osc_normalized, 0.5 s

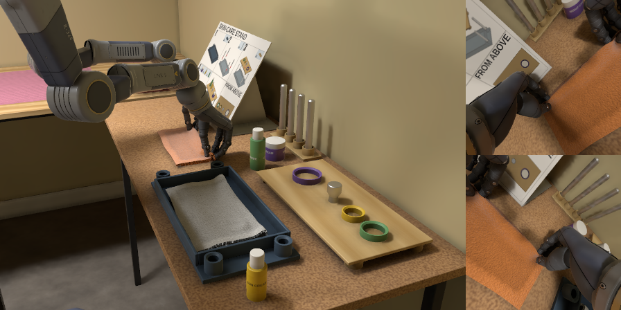R 499 43 21, -14 -2 -99, 98 16 -14, 4, tips 15 37 126, 21 56 127, 3 56 127, -13 49 122, -28 50 110. L 515 236 20, -13 4 -99, -96 26 14, 4, tips 15 -33 126, 21 -52 126, 4 -52 126, -12 -49 122, -28 -52 109. Base. Camera 131 -1024 521, 34 85 -41, 93 -37 -1

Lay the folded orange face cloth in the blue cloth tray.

[-0.096, 0.005, 0.246, 0.024, -0.129, -0.012, 1.00, 0.006, 0.089, -0.034, -0.003, -0.037, -0.018, 0.003, -0.009, -0.009, 0.000, 0.000, 0.000, 0.000, 0.000, 0.000, -0.140, 0.008, 0.248, -0.038, -0.118, 0.001, 0.99, 0.006, -0.110, -0.033, -0.003, 0.019, -0.012, -0.001, 0.001, -0.011, 0.000, 0.000, 0.000, 0.000, 0.000, 0.000, 0.000, 0.000, 0.000]
